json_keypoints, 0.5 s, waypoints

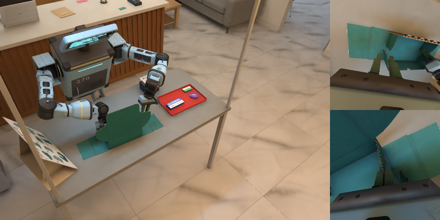R 513 -94 859, 37 -11 -92, -30 -95 0, 2. L 528 179 962, 2 -28 -96, -10 -96 28, 22. Base. Camera 1581 -467 2178, -57 44 -70, 58 81 4
{"right": {"points": [467.6, -80.6, 969.7, 515.9, -83.9, 859.3, 509.2, -104.9, 859.2]}, "left": {"points": [525.5, 213.1, 1076.9, 525.6, 159.4, 967.6, 529.9, 199.4, 956.0]}, "base": [0.0, 0.0, 0.000]}

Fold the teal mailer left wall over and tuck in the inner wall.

{"right": {"points": [462.1, -86.6, 959.6, 513.3, -86.3, 850.6, 507.3, -105.3, 849.6]}, "left": {"points": [543.1, 363.7, 1025.7, 536.3, 288.9, 931.1, 538.7, 312.4, 916.4]}, "base": [0.2, -0.2, 0.000]}
